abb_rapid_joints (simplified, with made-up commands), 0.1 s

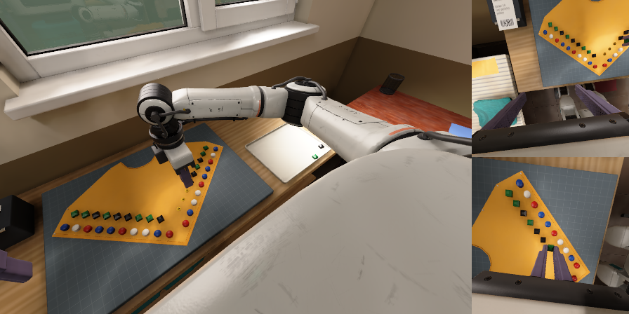R joints 73 28 -76 97 -104 97 -21, 456 -108 874, -1 -1 -100, -100 5 1, 15. L joints 104 59 -81 126 -71 102 -110, 340 230 1040, 0 0 -100, 0 -100 0, 128. Torso joints 358. Base. Camera 132 -47 1323, 52 -39 -76, -60 -80 0
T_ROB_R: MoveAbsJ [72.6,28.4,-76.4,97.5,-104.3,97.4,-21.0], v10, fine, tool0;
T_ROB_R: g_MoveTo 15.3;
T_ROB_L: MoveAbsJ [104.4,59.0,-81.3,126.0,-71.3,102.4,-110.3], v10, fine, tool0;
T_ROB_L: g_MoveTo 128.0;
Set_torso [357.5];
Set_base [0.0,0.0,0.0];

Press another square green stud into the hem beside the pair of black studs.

T_ROB_R: MoveAbsJ [72.7,27.1,-76.7,96.4,-104.6,96.8,-23.1], v100, fine, tool0;
T_ROB_R: g_MoveTo 0.0;
T_ROB_L: MoveAbsJ [104.3,59.0,-81.3,126.0,-71.3,102.3,-110.4], v10, fine, tool0;
Set_base [-0.1,0.0,0.0];
